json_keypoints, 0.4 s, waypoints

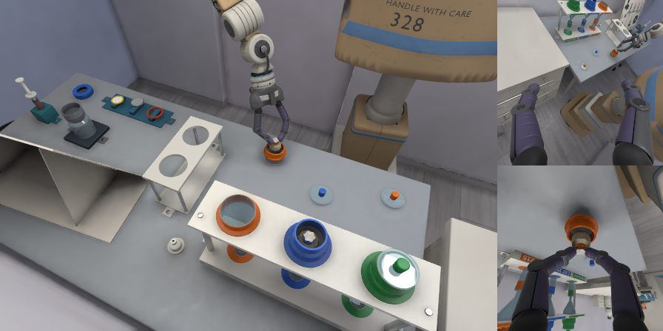R 321 -321 83, 37 32 -87, -66 75 0, 13, tips 0 -14 146, 0 15 146. L 272 338 359, 40 -68 -61, -63 -69 36, 126, tips 0 75 146, 0 -74 147. Base. Camera 859 -237 688, -57 -17 -80, -27 96 -2
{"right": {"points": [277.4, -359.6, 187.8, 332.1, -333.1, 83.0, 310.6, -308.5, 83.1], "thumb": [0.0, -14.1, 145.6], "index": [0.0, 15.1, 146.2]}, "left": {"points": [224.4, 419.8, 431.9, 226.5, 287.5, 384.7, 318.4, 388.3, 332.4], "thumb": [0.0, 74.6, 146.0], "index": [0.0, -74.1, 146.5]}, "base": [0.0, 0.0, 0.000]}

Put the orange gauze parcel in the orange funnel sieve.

{"right": {"points": [276.7, -359.5, 167.5, 328.1, -328.6, 63.0, 314.5, -313.0, 63.0], "thumb": [0.0, -10.4, 144.5], "index": [0.0, 9.9, 144.3]}, "left": {"points": [224.2, 420.1, 432.0, 226.3, 287.8, 384.8, 318.3, 388.6, 332.5]}, "base": [-0.1, -0.6, 0.000]}
